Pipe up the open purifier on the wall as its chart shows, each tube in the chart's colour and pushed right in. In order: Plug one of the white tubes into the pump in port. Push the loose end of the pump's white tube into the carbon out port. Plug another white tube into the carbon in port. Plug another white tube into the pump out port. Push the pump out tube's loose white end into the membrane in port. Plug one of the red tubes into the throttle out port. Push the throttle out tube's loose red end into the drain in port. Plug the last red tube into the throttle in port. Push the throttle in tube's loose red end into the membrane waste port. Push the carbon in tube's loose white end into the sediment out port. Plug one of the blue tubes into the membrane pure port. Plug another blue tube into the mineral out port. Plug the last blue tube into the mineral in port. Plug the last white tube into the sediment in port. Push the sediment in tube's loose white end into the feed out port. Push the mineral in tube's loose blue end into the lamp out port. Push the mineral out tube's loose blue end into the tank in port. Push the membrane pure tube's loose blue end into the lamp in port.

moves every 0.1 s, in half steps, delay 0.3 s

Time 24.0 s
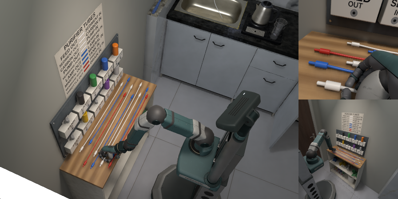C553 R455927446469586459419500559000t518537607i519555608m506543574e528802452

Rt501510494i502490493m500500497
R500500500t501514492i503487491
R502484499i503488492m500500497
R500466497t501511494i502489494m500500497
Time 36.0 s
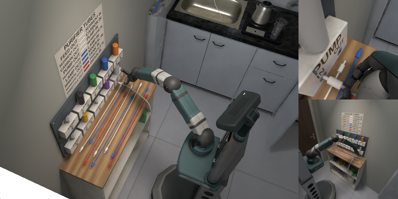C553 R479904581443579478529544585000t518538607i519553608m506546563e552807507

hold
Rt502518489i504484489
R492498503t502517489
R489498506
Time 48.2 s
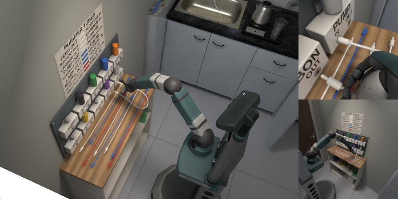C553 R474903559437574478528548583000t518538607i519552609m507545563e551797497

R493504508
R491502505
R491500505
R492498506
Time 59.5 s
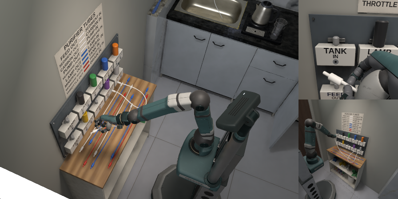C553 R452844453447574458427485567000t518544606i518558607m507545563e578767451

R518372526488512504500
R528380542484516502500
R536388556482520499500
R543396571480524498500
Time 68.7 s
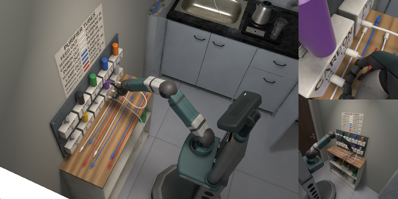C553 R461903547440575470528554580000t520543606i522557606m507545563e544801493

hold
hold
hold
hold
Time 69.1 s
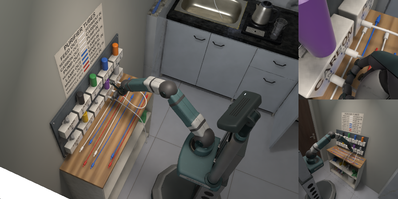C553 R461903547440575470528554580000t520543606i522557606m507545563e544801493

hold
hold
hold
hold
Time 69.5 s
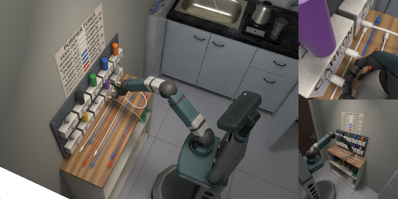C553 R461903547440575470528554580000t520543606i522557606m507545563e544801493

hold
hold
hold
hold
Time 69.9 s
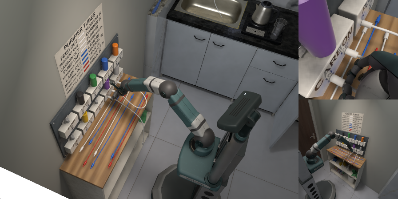C553 R461903547440575470528554580000t520543606i522557606m507545563e544801493

hold
hold
R484496505t500514491i499488494
R491498505501500502500t499507495i498492496m500499503
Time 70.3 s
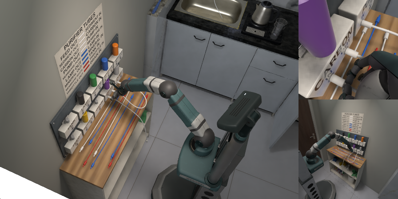C553 R461903547440575470528554580000t520543606i522557606m507545563e544801493

R495498504t498496499i497499500m500498507
R501496502t498490501i497504502m500499507
R509486505500500500500t499489501i499505502m500500506
R521472507499502498500i499504502m499500506
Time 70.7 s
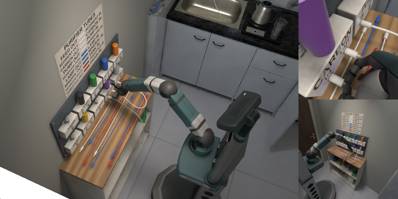C553 R462903547440574471528554580000t520543606i522557606m507545563e545800493

R537454492500500497500t500497501
R551442470502496499500t500501500
R558432444503490498500i500499500m500500501
R553430422506482498500i500499499
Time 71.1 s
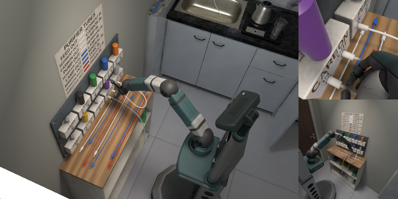C553 R463900548439574472528553580005t518533606i518561608m507544571e547797492

R530442402510470500500
R501460388514460502500i500499499
R470480384518454504500
R450494384519452505500
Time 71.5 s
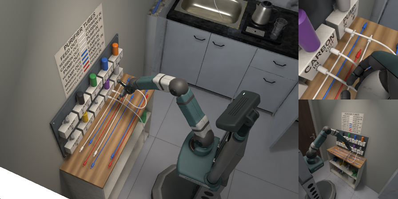C553 R475886538442576470523551583004t518533606i518562608m506543574e558782483

R441500386518452506500
R440500385519452508500
R440500385520452510500
R439504383521452511500
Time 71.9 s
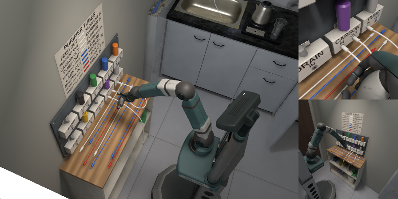C553 R472881514450579463494539592004t518534606i518561608m506543574e562775471

R439514383521454511500
R439528387520456512500
R445546401520460512500
R453564417517468512500
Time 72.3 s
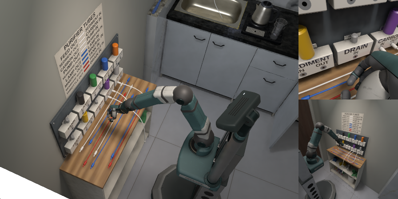C553 R460881491459582459460524588004t518534606i518561608m506543574e559776465

R466582443512478509500
R476598466509484505500
R481606479507490505500
R484598487507492505500
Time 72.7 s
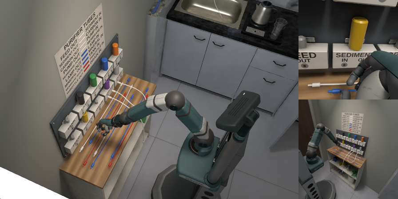C553 R449890471464585460434507575004t518534606i518561608m506543574e548781460

R492562493
R498522497
hold
hold
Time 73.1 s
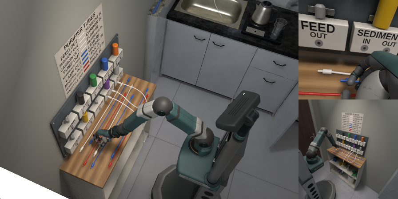C553 R445912465465586462427501569004t518534606i518561608m506543574e535795460

R497532492500498500500t500499500
R492560483
R492560486500498500500
R498542494
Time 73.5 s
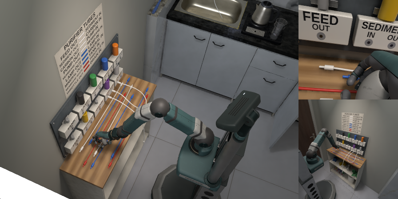C553 R445914465465586462427500568004t518534606i518561608m506543574e533797460

R503524500
R501514502
hold
Ri499500500
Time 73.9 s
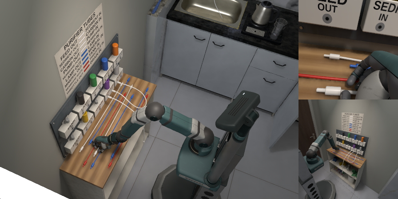C553 R443926462466586462426500567005t518533606i518561608m506543574e527805460

Rt499505500i500496500
hold
Ri500495500
Ri500500499
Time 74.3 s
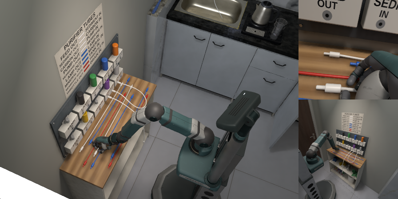C553 R443926462465586462426500567005t518532606i518561607m506543574e526806460

Ri500501500
Rt499497500i500499500
R502508499t500500498i501496499m500500499
Rt499502500i500496500m500501500
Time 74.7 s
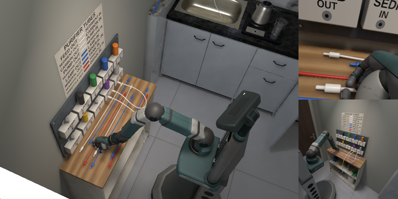C553 R443926463465586462426499567000t518536607i518559608m506543574e526806460

Ri500495500
Rt499503501i499500500m500500501
Rt499503500
hold
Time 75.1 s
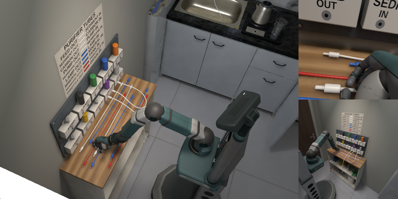C553 R443926463465586462426499567000t519536606i519559608m506543574e526806460

Rt499503500
Rt499503500
Rt499504500
Rt499504500
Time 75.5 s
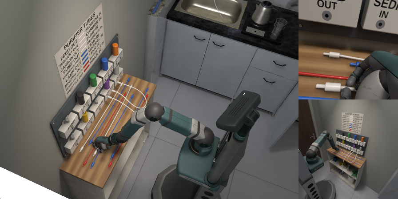C553 R443926463465586462426499567000t518538606i518559608m506543574e526806460

hold
Rt500503497i501496498m500500499
Rt501508494i502491495m500500497
Rt501512492i503487493
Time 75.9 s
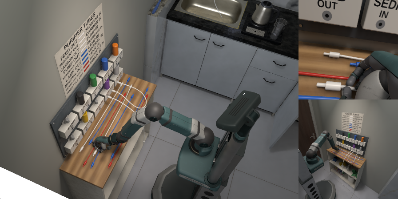C553 R443926463465586462426499567000t518540607i518559608m506543575e526806460

R500498497i502488494m500500497
R501480494t500511493m500500497
R498462494500500500500m500500497
R499454496m500500497
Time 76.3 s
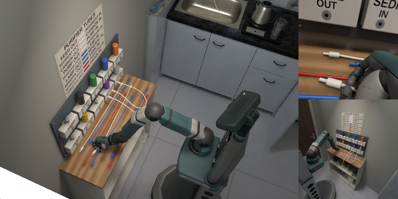C553 R443927463465586462426500567000t519542606i520557606m506543572e526806460

R499464498m500500497
Rm500500497
R500496500m500500497
R502500499500500500500m500500497
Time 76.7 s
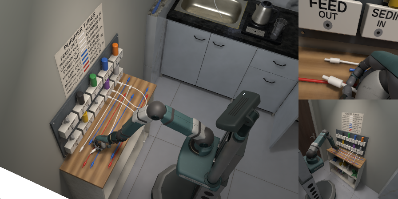C553 R443920462465586462426500567000t519542606i519557606m506543569e529801459

hold
R500500500m500501498
hold
R499474498500500503500t501514490i503486492
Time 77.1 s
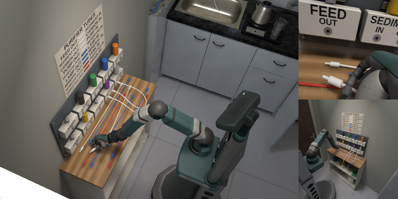C553 R443918462465586462426500567000t519542606i519557606m506544565e530800459

R497422492501500507500t501515490
R494382487499500511500i503485492
R495366484497500512500
R495366484497500512500t502516489
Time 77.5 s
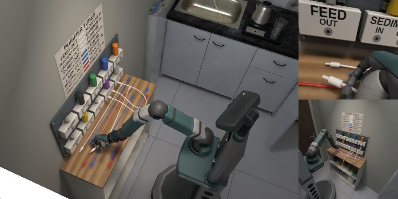C553 R443916461465585462426500567000t519542606i519557606m506544563e531798459

R495368484499500511500i503485491
R492366483499500511500
R492366483497500512500
R495368484497500512500
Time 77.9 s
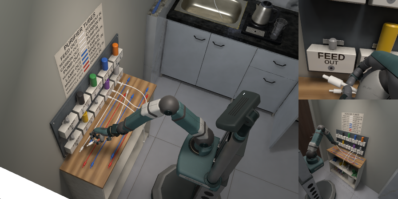C553 R442889459457581460426494567000t519542606i519556607m506545563e545784456

R495368484497500512500
R494366487497500512500
R497366492496502511500
R502368499495504509500
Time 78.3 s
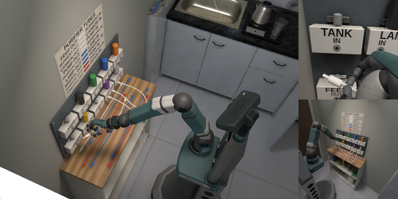C553 R440860455450576459427488567000t519542606i519556607m506545563e560774453

R508368507492506509500
R514370517491508507500
R519372531489512506500
R527378545487516503500
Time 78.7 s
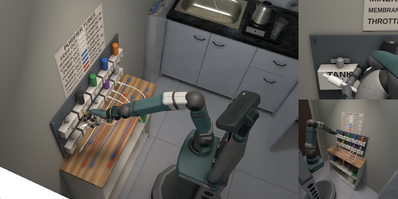C553 R439831454444571457429485568000t519542606i519556607m506545563e573768452

R537386560483520501500
R543394571480524498500
R548402577479526496500
R556416578479528493500
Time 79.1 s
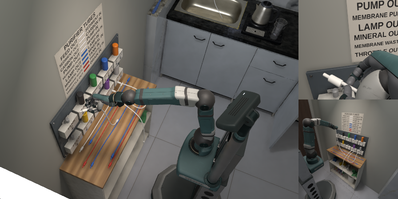C553 R443803460437565457436488576000t519542606i519556607m506545563e583765452

R567436575479528489500
R573458567477528487500
R577480559478528485500
R582496553478526482500
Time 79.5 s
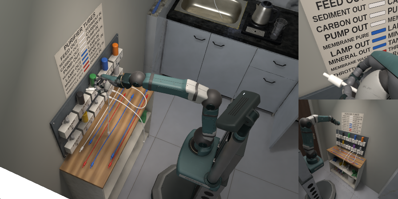C553 R453782475431560460451502587000t519542606i519556607m506545563e591764452

R584510546480526480500
R583520541478526479500
R582524540480526478500
R581526541481526479500
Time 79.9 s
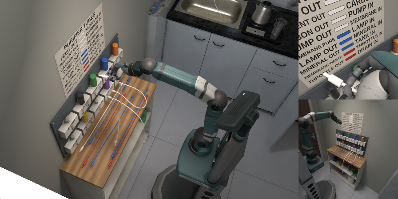C553 R470776488430561464471522593000t519542606i519556607m506545563e598764450

R582530543481528479500
R583540547482528481500
R582558555482530481500
R578576561486528483500
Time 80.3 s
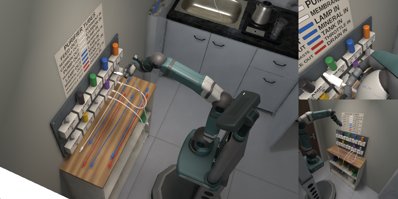C553 R487781496432566467493539592000t519542606i519556607m506545563e603764448

R569594565490524485500
R557606570496518488500
R544614569501512492500
R537620570502508493500
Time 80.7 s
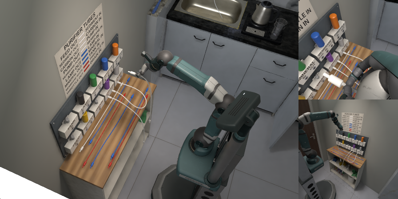C553 R504792506434570473518550585000t519542606i519556607m506545563e607764445

R536622568503506495500
R535622567505506493500
R535622567505504493500
R535622567505504493500
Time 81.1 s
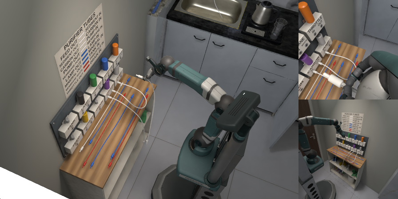C553 R513815520436574479529550582000t519542606i519556607m506545563e605764444

R535622567503504495500
R533622565503504495500
R533622565503504495500
R530620568506502495500
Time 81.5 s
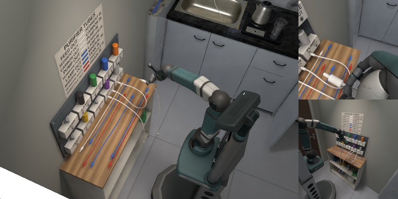C553 R519840533438577483534546582000t519542606i519556607m506545563e598764451

R523620571506500495500
R508614575503500495500
R492604580502498496500
R475590581503496498500
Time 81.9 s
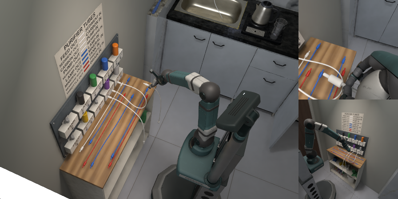C553 R525866547440579486538543582000t519542606i519556607m506545563e589766466

R458576579503494498500
R444560577502494499500
R431548574502494499500
R423542573503494500500
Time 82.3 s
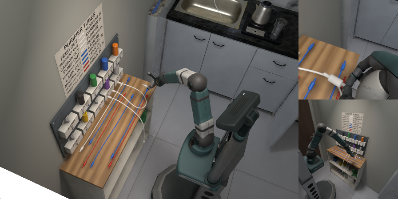C553 R523887563443581486538541583000t519542606i519556607m506545563e577776487

R420538573503494500500
R424532565501494502500
R431524552501494502500
R438516538
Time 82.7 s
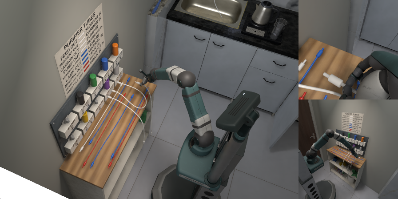C553 R508898579444582484535540585000t519542606i519556607m506545563e567790502

R444510529501496502500
R458504518501496502500
R478502507
hold
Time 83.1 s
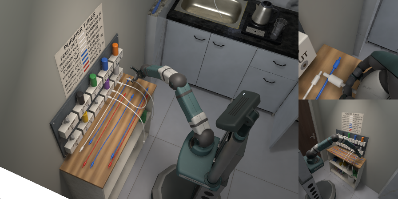C553 R493903590445581482531540586000t519542606i519556607m506545563e559805510

hold
hold
hold
hold
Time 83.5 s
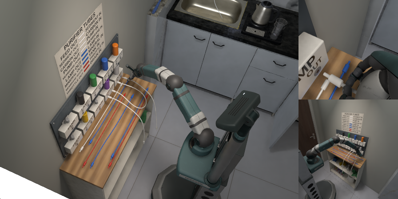C553 R488903593445581481530540587000t519542606i519556607m506545563e556810512

hold
R497492500
R492486499
R493488498
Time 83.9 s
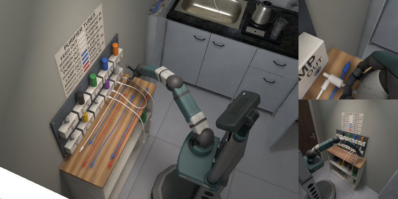C553 R488903593445581482530540587000t519542606i519556607m506545563e556809512

hold
hold
hold
hold
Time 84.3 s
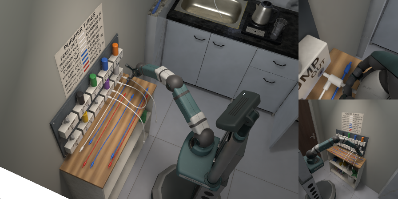C553 R487901592445581481529540587000t519542606i519556607m506545563e556809511

hold
hold
R498500501
R497500502
